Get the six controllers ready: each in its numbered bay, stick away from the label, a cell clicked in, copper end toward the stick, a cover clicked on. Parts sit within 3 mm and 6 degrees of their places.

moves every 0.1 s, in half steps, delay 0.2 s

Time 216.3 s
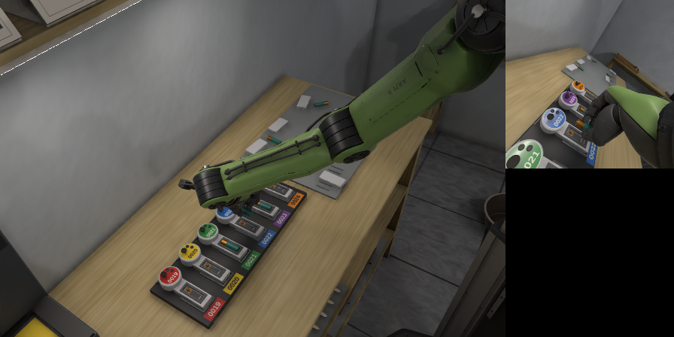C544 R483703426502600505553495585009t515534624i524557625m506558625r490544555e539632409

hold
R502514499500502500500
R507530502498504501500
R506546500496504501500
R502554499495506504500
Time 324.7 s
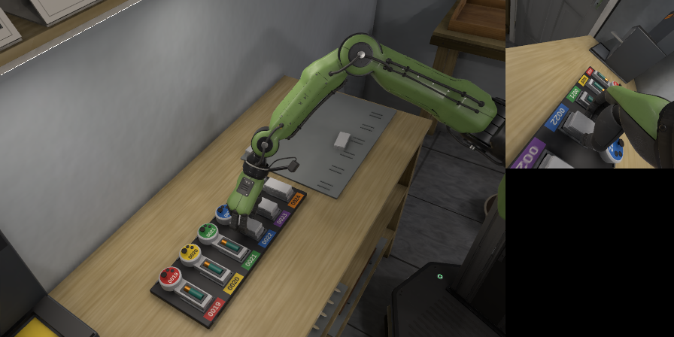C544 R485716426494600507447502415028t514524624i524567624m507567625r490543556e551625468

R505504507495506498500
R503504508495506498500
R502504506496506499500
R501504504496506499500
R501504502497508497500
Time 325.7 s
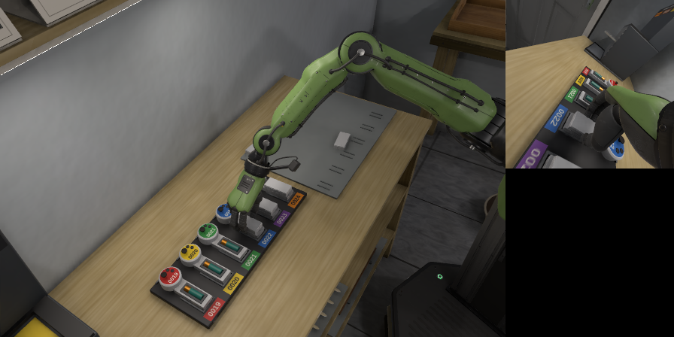C544 R485716426495600502442499419028t514525624i525567624m507568625r490543556e552625471

R509516501
R513522502
R514526503
R512524504501498497500
hold
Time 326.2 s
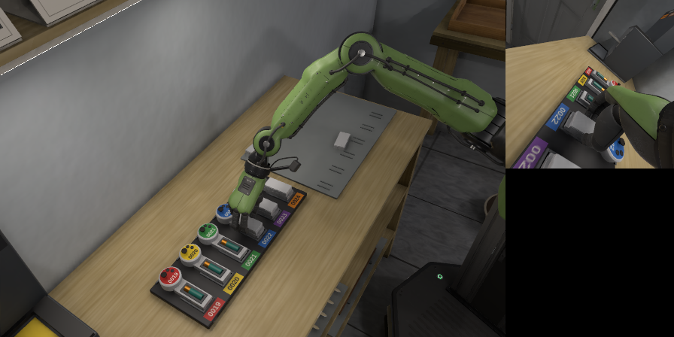C544 R485716426494600504445500417028t513525624i524567624m507568625r490543556e552625470

R505514502
R501504502
R500504500
hold
hold
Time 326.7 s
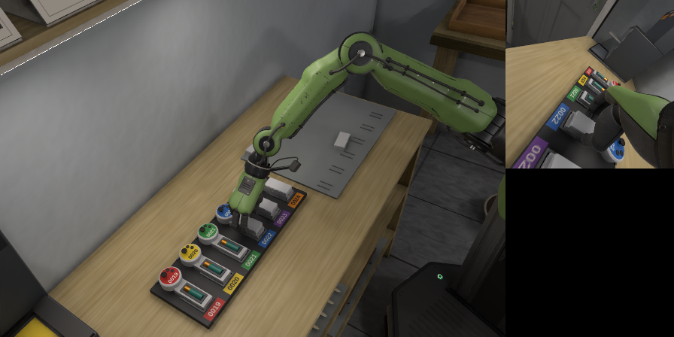C544 R485717426493600504445500416028t513525624i524568624m507568625r490543556e552625470

R500500500500500500500
hold
R500502500
hold
R500500500
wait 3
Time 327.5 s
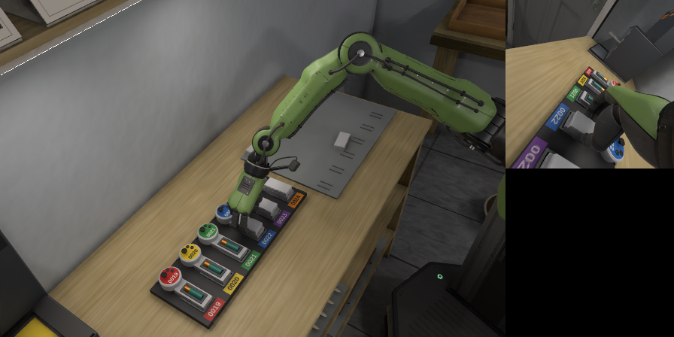C544 R485716426494600504445500416028t514525624i525567624m507568625r490543556e552625470

Rt503527491i498488497m499486495
Rt501508499i499496500m500496499
Rt500499500i500501500m500501500
Rt500498500i500502500m500502500
Rt500498500i500503500m500503500
Rt500496500i500504500m500504500
Rt501491500i500509501m500508500r500498504
Rt501494500i500506501m499506500r500497506
Rt501497500r500497507
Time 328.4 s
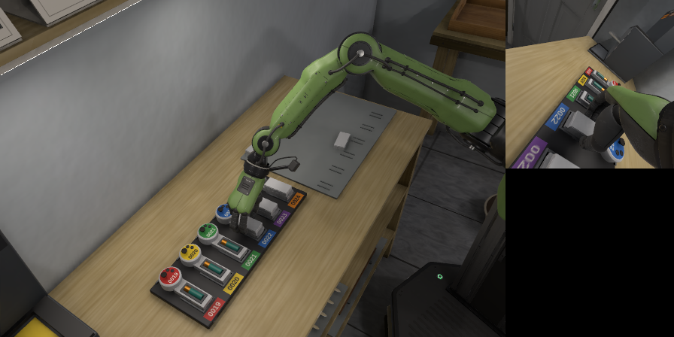C544 R485716426494600504445500416038t514520624i524572625m507573626r490543556e552625470

Ri499500500r500499505
Rt500501500r500500504
hold
Rt500501500
hold
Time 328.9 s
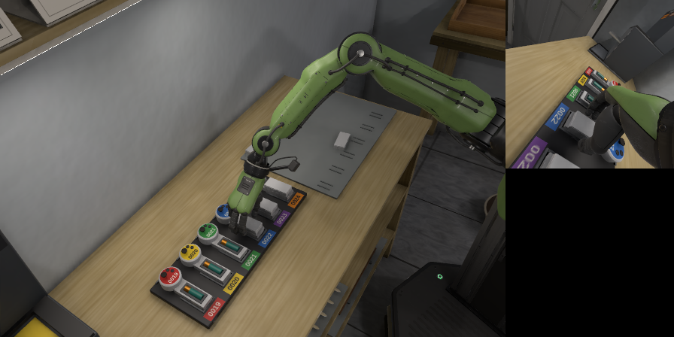C544 R485716426494600504445500416047t515516624i524577626m506578626r490540565e552625470

hold
R500498500
R500488500e500488500
R500472500e500472500
R502456499e501460502
R502448499e501454504
R502448499e501454504
R503454501e501456502
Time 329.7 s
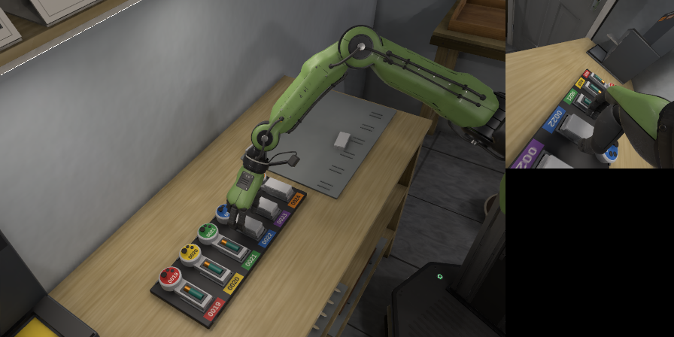C544 R485711426494600504445500416046t515516624i524577626m506578626r490540566e552620470

R503464501e500460500
R500480500
hold
R500502500
R500500500
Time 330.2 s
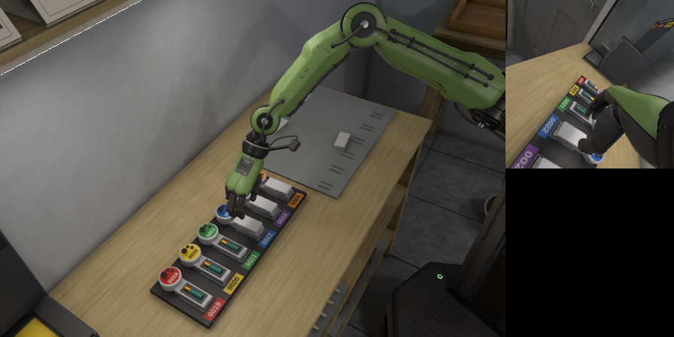C544 R485700426494600504445500416046t515516624i524577626m506578626r490540566e552609470

hold
hold
B500500493
B500500479
B500500465
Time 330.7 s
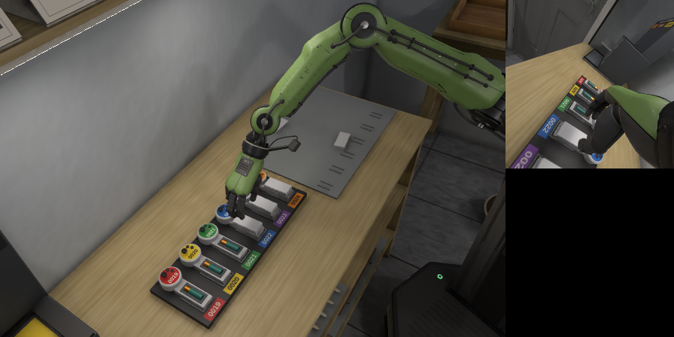C544 R485700426494600504445500416046t515516624i524577626m506578626r490540566e552609470

R501498504 B500500463
B500500474
B496500487
R501500496 B485500488
B469501478
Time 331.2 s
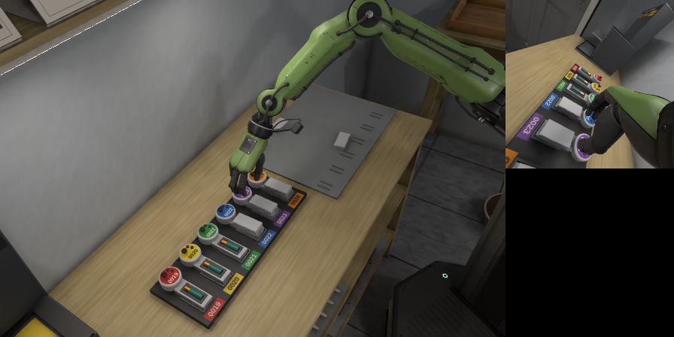C544 R487700445494600504437500422046t515516624i524577626m506578626r490540566e558609482

R507496506 B457501466
B453501463
B457501466
R496500495500500500500 B468501474
B485500488
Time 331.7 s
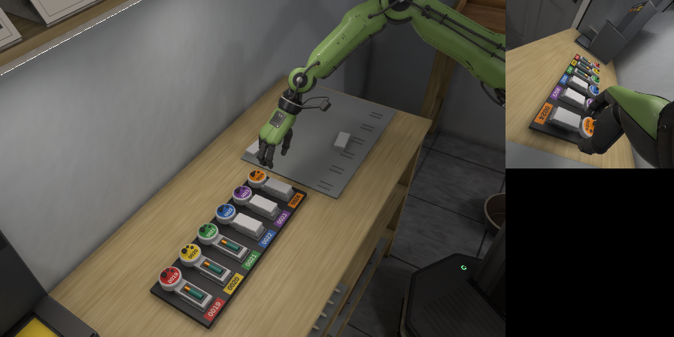C544 R508700472495600505429500429046t515516624i524577626m506578626r490540566e579609499

R496502495
hold
hold
R503498501
hold
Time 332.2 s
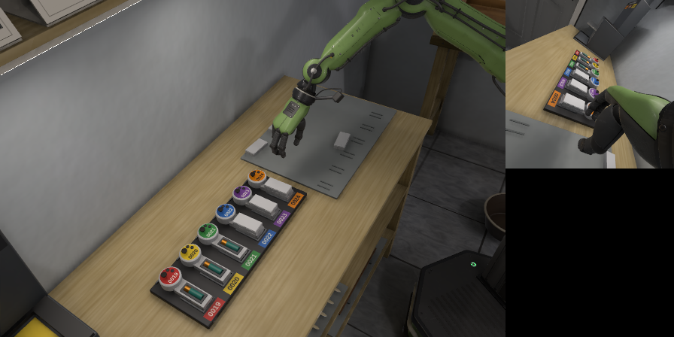C544 R514701479495600505427500432046t515516624i524577626m506578626r490540566e590609507

hold
hold
hold
hold
R491492512498504507500
